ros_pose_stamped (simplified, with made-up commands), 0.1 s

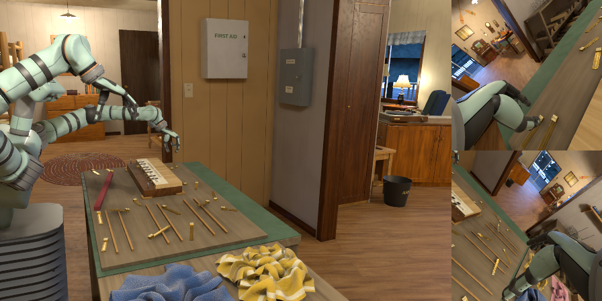R 379 -412 365, 0 0 -100, 100 0 0, 81, tips 13 -10 103, 18 89 104, 3 90 105. L 713 238 104, -6 -14 -99, -95 32 1, 14, tips 13 -20 104, 13 -58 105, 5 -36 62. Base. Camera 255 -1433 506, 40 89 -23, 91 -40 1
right_pose: {position: {x: 0.3788, y: -0.4119, z: 0.3654}, orientation: {x: -0.708, y: -0.706, z: 0.000, w: 0.001}}
right_gripper: {position: 0.0806}
right_thumb: {thumb_x: 0.0126, thumb_y: -0.0103, thumb_z: 0.1033}
right_index: {index_x: 0.0178, index_y: 0.0890, index_z: 0.1043}
right_middle: {middle_x: 0.0034, middle_y: 0.0896, middle_z: 0.1053}
left_pose: {position: {x: 0.7135, y: 0.2383, z: 0.1043}, orientation: {x: 0.581, y: -0.810, z: 0.039, w: 0.063}}
left_gripper: {position: 0.0143}
left_thumb: {thumb_x: 0.0132, thumb_y: -0.0205, thumb_z: 0.1045}
left_index: {index_x: 0.0130, index_y: -0.0584, index_z: 0.1053}
left_middle: {middle_x: 0.0054, middle_y: -0.0364, middle_z: 0.0619}
base: {forward: 0.0000, left: 0.0000, turn_left: 0.000}

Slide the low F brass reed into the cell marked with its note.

right_pose: {position: {x: 0.3792, y: -0.4122, z: 0.3654}, orientation: {x: -0.708, y: -0.706, z: -0.001, w: 0.001}}
left_pose: {position: {x: 0.7493, y: 0.2498, z: 0.0815}, orientation: {x: 0.668, y: -0.741, z: 0.040, w: 0.045}}
left_thumb: {thumb_x: 0.0130, thumb_y: -0.0198, thumb_z: 0.1043}
left_index: {index_x: 0.0134, index_y: -0.0584, index_z: 0.1050}
left_middle: {middle_x: 0.0054, middle_y: -0.0365, middle_z: 0.0617}
base: {forward: 0.0001, left: 0.0002, turn_left: 0.000}
